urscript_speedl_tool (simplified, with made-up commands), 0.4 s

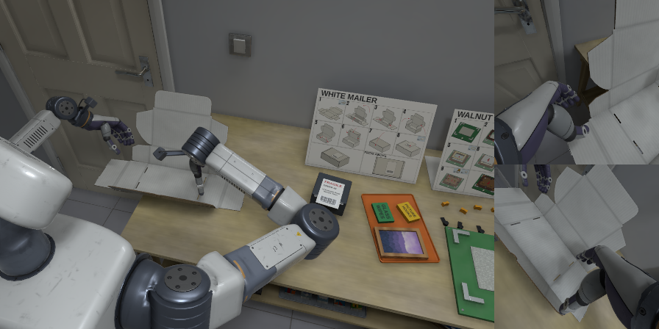R -126 800 710, 2 100 -9, -14 9 99, 96, tips 15 -12 123, 21 104 125, 4 106 125, -12 107 122, -28 103 103. L -402 849 892, 47 80 -38, -37 -21 -90, 55, tips 15 -12 124, 21 -81 125, 4 -82 125, -12 -82 121, -27 -84 109. Base. Camera 894, 1 72 69, 100 -2 0

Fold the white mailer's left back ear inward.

right: speedl(in_tool([0.160, -0.001, 0.055, 0.17, -0.03, -0.15]), a=5)
right: rq_move(0)
right: set_thumb([0.000, 0.000, 0.000])
right: set_index([0.000, 0.000, 0.000])
right: set_middle([0.000, 0.000, 0.000])
right: set_ring([0.000, 0.000, 0.000])
right: set_little([-0.001, 0.004, -0.001])
left: speedl(in_tool([0.000, 0.000, 0.000, 0.00, 0.00, 0.00]), a=5)
left: rq_move(111)
left: set_thumb([0.000, 0.000, 0.000])
left: set_index([0.000, 0.000, 0.000])
left: set_middle([0.000, 0.000, 0.000])
left: set_ring([0.000, 0.000, 0.000])
left: set_little([0.000, 0.000, 0.000])
set_base([0.000, 0.000, 0.000])
